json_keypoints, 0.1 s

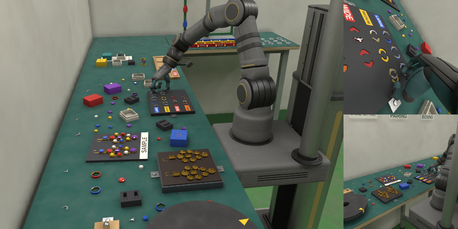R 345 -290 10, 0 0 -100, 90 43 0, 12, tips 15 24 91, 14 60 91, 5 36 62. Base. Camera 447 901 504, -11 -89 -45, -99 12 0
{"arm": {"points": [344.5, -289.9, 129.7, 330.6, -297.0, 9.6, 359.4, -283.3, 9.7], "thumb": [14.6, 23.5, 90.7], "index": [14.1, 60.0, 90.8], "middle": [5.1, 36.0, 62.4]}, "base": [0.0, 0.0, 0.000]}

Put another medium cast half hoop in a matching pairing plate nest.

{"arm": {"points": [344.4, -289.9, 129.4, 330.4, -297.1, 9.4, 359.5, -283.3, 9.5], "thumb": [14.6, 21.8, 90.9], "index": [14.1, 56.0, 91.8], "middle": [5.1, 36.1, 62.6]}}
